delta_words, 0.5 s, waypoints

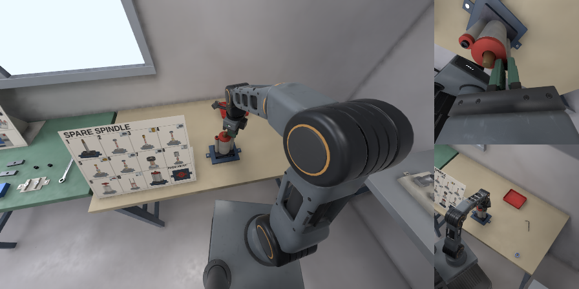R 68 478 408, 0 100 0, 51 0 86, 9. Base. Head 5 54. Camera 633, 0 81 59, 100 0 0

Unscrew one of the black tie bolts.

R right 1 up 1 away 1 ccw 64 close 9 B500500500
